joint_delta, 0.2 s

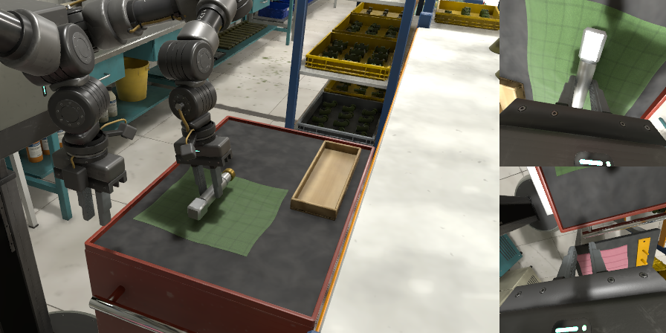R joints 127 11 -119 124 -53 18 108, 411 -95 106, 1 0 -100, 100 5 1, 24. L joints 111 20 -115 116 -67 -1 97, 503 149 46, 20 1 -98, -98 -4 -20, 27. Torso joints 772. Base. Camera 905 -576 596, -34 79 -51, 90 42 5

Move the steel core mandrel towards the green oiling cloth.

R500501500501500499500500 L501500501503499499503473 B500500500
